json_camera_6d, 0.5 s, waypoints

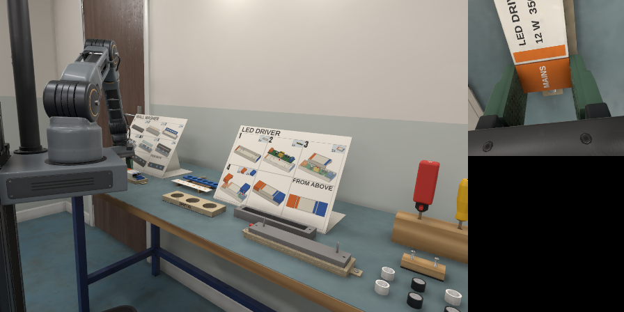R -492 58 1257, 12 99 6, -62 12 -78, 43. Base. Camera 351, 5 -98 -19
{"arm": {"position": [-0.492, 0.058, 1.257], "rotation": [0.776, -0.061, -0.628, -0.619, 0.123, -0.776], "gripper": 0.043}, "base": [0.000, 0.000, 0.000]}

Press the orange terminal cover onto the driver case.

{"arm": {"position": [-0.492, 0.061, 1.258], "rotation": [0.778, -0.048, -0.626, -0.618, 0.120, -0.777], "gripper": 0.033}, "base": [0.000, 0.000, 0.000]}
